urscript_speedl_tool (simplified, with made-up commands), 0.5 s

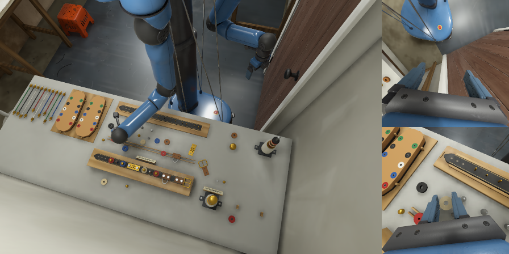R -430 1111 425, -26 81 52, 90 0 44, 32. L 309 998 689, 0 100 0, 80 0 59, 94. Base. Camera 1953, -4 94 35, 100 4 0

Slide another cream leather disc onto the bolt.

right: speedl(in_tool([-0.187, 0.075, -0.127, 0.40, 0.03, -0.54]), a=5)
right: rq_move(191)
left: speedl(in_tool([0.000, 0.000, 0.000, 0.00, 0.00, 0.00]), a=5)
left: rq_move(0)
set_base([0.000, 0.000, 0.000])
